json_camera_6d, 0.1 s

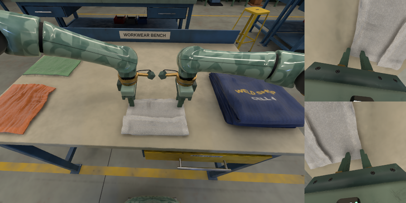R 120 -1 545, 0 62 78, 1 -78 62, 30. L -89 -4 549, -2 62 79, -1 79 -62, 30. Base. Head 0 52. Camera 1263, 0 -62 -78
{"right": {"position": [0.120, -0.001, 0.545], "rotation": [-1.000, -0.006, 0.005, 0.008, -0.783, 0.622], "gripper": 0.030}, "left": {"position": [-0.089, -0.004, 0.549], "rotation": [1.000, 0.019, 0.014, -0.006, 0.788, -0.615], "gripper": 0.030}, "base": [0.000, 0.000, 0.000], "head": [-0.001, 0.899]}

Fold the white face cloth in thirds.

{"right": {"position": [0.120, 0.001, 0.548], "rotation": [-1.000, -0.006, 0.005, 0.008, -0.782, 0.623], "gripper": 0.030}, "left": {"position": [-0.089, -0.003, 0.551], "rotation": [1.000, 0.019, 0.014, -0.006, 0.788, -0.615], "gripper": 0.030}, "base": [0.000, 0.000, 0.000], "head": [-0.001, 0.899]}
